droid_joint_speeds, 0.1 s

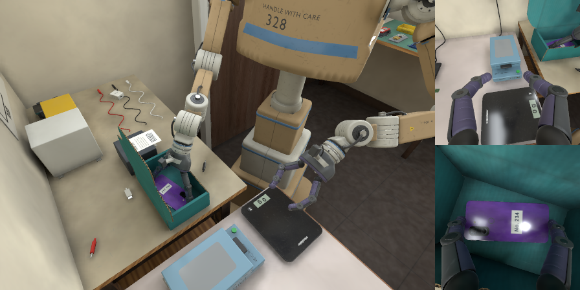R joints 32 -3 -28 56 7 -59 116, 562 -163 14, 49 -3 -87, -8 -100 0, 126, tips 0 -82 142, 0 80 143. L joints 21 43 -54 113 -2 -40 140, 466 163 137, 76 -38 -53, -45 -89 0, 57, tips 0 37 146, 0 -37 147. Torso joints 568. Base. Camera 850 205 674, -59 -38 -71, -54 84 0

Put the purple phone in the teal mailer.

[-0.10, 0.08, -0.11, 0.32, 0.11, -0.12, -0.02, 0.00, 0.000, -0.101, -0.050, 0.000, 0.161, -0.070, 0.00, 0.00, 0.00, 0.00, 0.00, 0.00, 0.00, 0.54, 0.000, 0.000, 0.000, 0.000, 0.000, 0.000, 0.000, 0.000, 0.000, 0.00]
